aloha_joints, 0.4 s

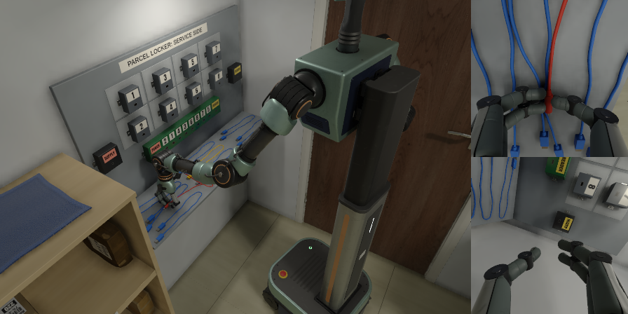R joints -27 19 132 4 -24 -7, 495 -251 1092, 97 13 -18, 12 37 92, 26, tips 0 -22 145, 12 21 147, -12 21 147. L joints 19 28 61 20 -82 -2, 486 498 821, -2 12 -99, -98 -17 0, 6, tips 0 11 128, 12 -13 128, -12 -12 130. Torso joints 828. Base. Camera -457 916 1849, 59 -51 -62, -68 -73 -5
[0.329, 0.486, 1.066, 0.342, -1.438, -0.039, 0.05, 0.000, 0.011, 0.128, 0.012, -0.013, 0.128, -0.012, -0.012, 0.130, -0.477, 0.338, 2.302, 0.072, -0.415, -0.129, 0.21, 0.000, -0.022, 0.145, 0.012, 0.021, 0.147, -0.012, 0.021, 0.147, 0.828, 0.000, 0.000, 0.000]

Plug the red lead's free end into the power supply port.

[0.303, 0.506, 1.147, 0.362, -1.497, -0.016, 0.00, 0.000, -0.009, 0.114, 0.012, 0.003, 0.120, -0.012, 0.006, 0.120, -0.479, 0.340, 2.304, 0.068, -0.415, -0.123, 0.21, 0.000, -0.023, 0.145, 0.012, 0.021, 0.147, -0.012, 0.021, 0.147, 0.828, 0.000, 0.000, 0.000]
